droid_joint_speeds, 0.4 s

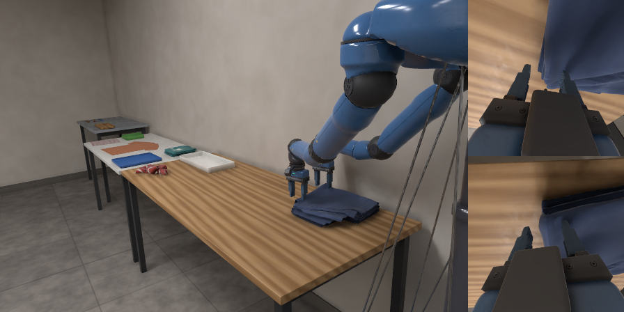R joints 5 36 58 0 -95 77, 636 -265 77, -2 0 -100, -99 -14 2, 56. L joints -28 46 40 1 -87 -54, 608 -65 77, -2 -1 -100, -99 -14 2, 56. Torso joints 722. Base. Camera -407 935 628, 81 -53 -24, -56 -83 -5

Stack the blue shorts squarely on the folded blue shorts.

[0.00, -0.09, 0.29, 0.02, -0.14, 0.00, 0.40, -0.02, -0.14, 0.40, -0.05, -0.21, 0.02, 0.41, 0.000, 0.000, 0.000, 0.000]
